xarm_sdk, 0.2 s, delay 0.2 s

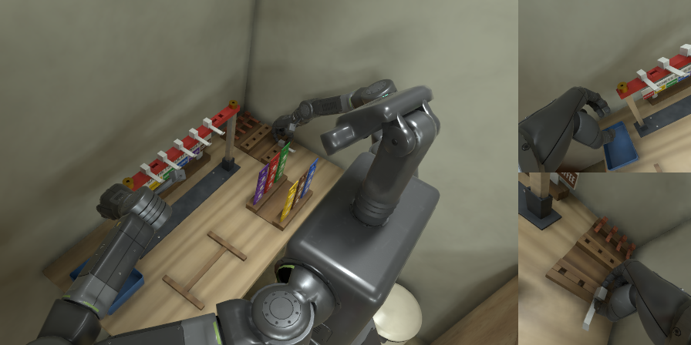R 450 -568 46, -11 -3 -99, 99 1 -11, 17, tips 15 24 124, 15 70 125, 6 43 74, -10 40 66, -21 39 59. L 460 145 323, 14 -17 -98, -99 -1 -14, 31, tips 15 -23 125, 24 -70 125, 6 -70 125, -10 -40 66, -22 -39 59. Base. Camera -45 472 1127, 32 -59 -74, -80 -59 11
right.set_servo_cartesian([450.2, -568.2, 45.6, -173.5, 1.9, 90.7])
right.set_gripper_position(151)
right.move_thumb(14.7, 24.4, 124.2)
right.move_index(15.3, 69.7, 125.4)
right.move_middle(6.4, 43.2, 74.0)
right.move_ring(-9.7, 40.2, 65.8)
right.move_little(-21.4, 39.5, 59.4)
left.set_servo_cartesian([459.5, 145.5, 322.7, -171.9, -9.7, -91.0])
left.set_gripper_position(275)
left.move_thumb(14.9, -23.5, 124.7)
left.move_index(23.6, -69.6, 125.4)
left.move_middle(5.8, -69.5, 125.2)
left.move_ring(-9.8, -39.9, 65.8)
left.move_little(-21.5, -38.9, 59.4)
base.move(0.0, 0.0, 0.0)

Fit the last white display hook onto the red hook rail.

right.set_servo_cartesian([450.3, -567.5, 46.3, -173.5, 1.9, 90.7])
right.set_gripper_position(100)
right.move_thumb(15.7, 28.4, 124.2)
right.move_index(15.3, 64.6, 125.4)
right.move_middle(6.2, 43.6, 73.9)
right.move_ring(-9.7, 40.2, 65.4)
right.move_little(-21.3, 39.5, 59.1)
left.set_servo_cartesian([459.4, 145.8, 322.7, -171.9, -9.7, -91.0])
left.move_thumb(15.0, -23.5, 124.7)
left.move_index(23.6, -69.7, 125.4)
left.move_middle(5.8, -69.6, 125.1)
left.move_ring(-9.9, -40.4, 65.9)
left.move_little(-21.3, -38.9, 59.5)
base.move(0.1, -0.1, 0.0)
